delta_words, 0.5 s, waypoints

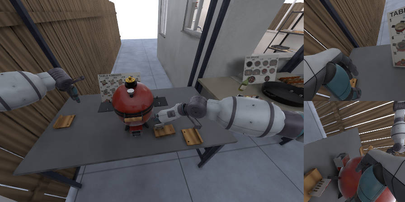R 62 508 425, -18 75 64, -96 1 -28, 60, tips 21 3 154, 22 113 155, 8 54 93. L -563 488 579, 0 100 0, 75 0 -66, 34, tips 22 -31 153, 34 -85 154, 9 -85 154. Base. Head 12 41. Camera 728, 0 66 75, 100 0 0

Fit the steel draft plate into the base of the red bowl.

R right 1 down 106 near 1 tipaway 8 cw 4 tipleft 2 close 1t500501500i500499500m500500500 L left 115 down 72 near 28 ccw 25 close 1t500500500i500500500m500500500 E499500
